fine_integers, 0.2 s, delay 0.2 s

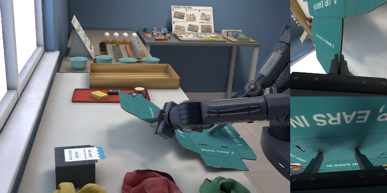R 464 -26 21, 75 0 -66, 0 100 0, 80. L 707 119 100, 31 -82 -48, 39 57 -72, 2. Base. Camera 919 1252 596, -14 -93 -33, -99 14 4
46421,-2621,2139,19,22918,-25,7997,70742,11895,9980,2874,23439,-12365,233,0,0,0

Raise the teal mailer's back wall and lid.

46424,-2636,969,58,23024,-80,8022,69944,11832,10008,3296,22921,-12168,9,1,-1,2
